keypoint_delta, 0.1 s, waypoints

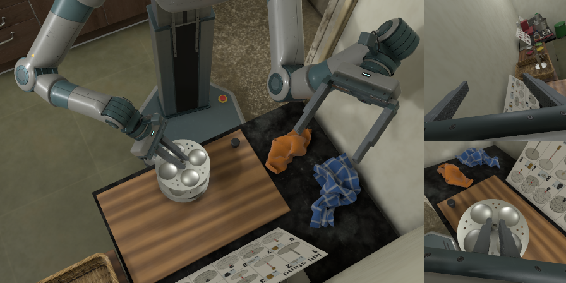R -39 1179 496, 64 73 -23, -33 0 -94, 17. L 267 756 368, -56 29 -77, -66 40 63, 128. Camera 1355, 4 90 43, 100 -4 0

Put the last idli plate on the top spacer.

R502507499492504484503504517 L501500500499500500499500500
